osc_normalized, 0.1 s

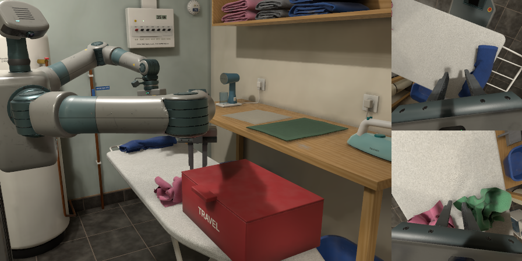R 559 -252 915, 0 0 -100, 88 -47 0, 31. L 551 137 996, 0 -14 -99, -50 86 -12, 50. Base. Camera 38 -1261 1369, 44 86 -25, 89 -46 -2

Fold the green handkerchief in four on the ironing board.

[0.001, 0.000, -0.021, 0.000, 0.000, 0.000, 0.52, 0.000, 0.000, 0.000, 0.000, 0.000, 0.000, 0.22, 0.000, 0.000, 0.000]
